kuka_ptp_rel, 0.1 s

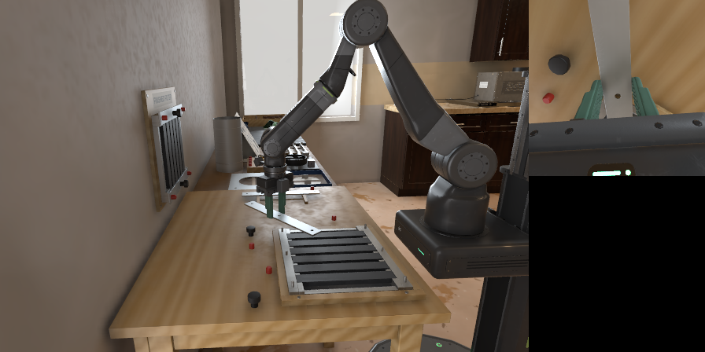R joints 7 46 90 -1 45 45, 541 -125 62, 0 -1 -100, -78 -62 1, 37. Torso joints 459. Base. Camera 591 824 464, -2 -96 -29, -100 3 -3

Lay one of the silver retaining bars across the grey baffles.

PTP_REL {A1 -3.22, A2 -0.16, A3 0.53, A4 -0.11, A5 -0.57, A6 9.38}
GRIP(27.4)
